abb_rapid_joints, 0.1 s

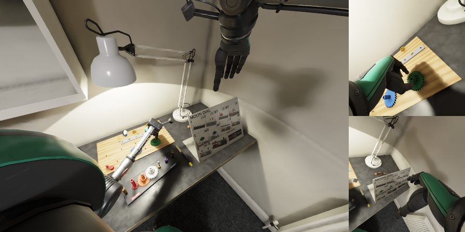R joints 119 9 -88 83 -100 89 -106, 489 86 524, 0 0 -100, 100 0 0, 96, tips 15 -12 123, 21 106 124, 4 106 125, -13 107 122, -28 104 102. L joints 13 18 2 85 -13 -75 55, 498 417 70, -1 0 -100, -55 -83 1, 15, tips 15 -26 125, 15 -68 126, 7 -44 74, -10 -40 66, -22 -39 59. Torso joints 342. Base. Camera 94 41 671, 69 38 -62, 47 -88 -2
T_ROB_R: MoveAbsJ [118.6,8.8,-88.0,82.8,-100.4,89.2,-106.1], vmax, fine, tool0;
T_ROB_R: g_MoveTo 96.0;
T_ROB_R: Set_thumb [14.9,-12.0,123.1];
T_ROB_R: Set_index [21.1,105.6,124.2];
T_ROB_R: Set_middle [3.9,106.3,125.3];
T_ROB_R: Set_ring [-12.6,106.7,121.6];
T_ROB_R: Set_little [-28.2,104.4,102.2];
T_ROB_L: MoveAbsJ [12.7,17.7,2.0,85.2,-12.7,-74.8,55.3], vmax, fine, tool0;
T_ROB_L: g_MoveTo 15.2;
T_ROB_L: Set_thumb [15.2,-25.7,124.8];
T_ROB_L: Set_index [15.3,-68.0,125.7];
T_ROB_L: Set_middle [6.7,-43.7,73.7];
T_ROB_L: Set_ring [-9.9,-39.9,65.8];
T_ROB_L: Set_little [-21.6,-39.1,59.4];
Set_torso [342.0];
Set_base [0.0,0.0,0.0];

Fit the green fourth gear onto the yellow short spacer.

T_ROB_L: MoveAbsJ [12.3,17.8,2.4,84.4,-12.2,-73.5,55.4], vmax, fine, tool0;
T_ROB_L: g_MoveTo 15.0;
T_ROB_L: Set_thumb [15.1,-25.6,124.8];
T_ROB_L: Set_index [15.1,-67.3,125.7];
T_ROB_L: Set_middle [6.6,-43.8,73.9];
T_ROB_L: Set_ring [-10.0,-40.6,65.0];
T_ROB_L: Set_little [-21.7,-39.6,59.0];
Set_base [-0.1,0.1,0.0];
